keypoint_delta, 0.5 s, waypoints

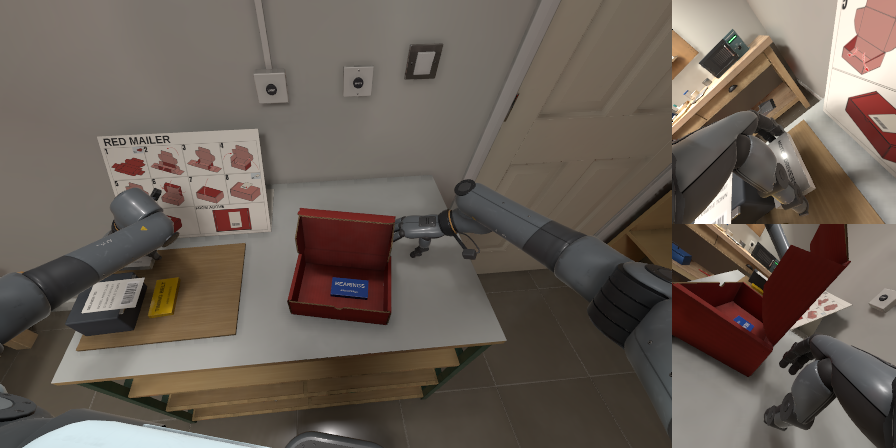R 176 660 467, -26 96 6, -94 -26 22, 62, tips 17 8 124, 27 86 125, 6 86 125, -16 86 121. L -527 653 436, 0 100 0, 100 0 9, 87, tips 16 5 124, 28 -97 125, 6 -99 125, -17 -97 121. Base. Head 9 50. Camera 1515, 0 77 64, 100 0 0

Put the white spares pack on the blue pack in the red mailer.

R500500500505501499496499501t500500500i500500500m500500500r500500500 L501437499485500498515500504t502481503i499514501m500504500r500503500 B500500500 E500500
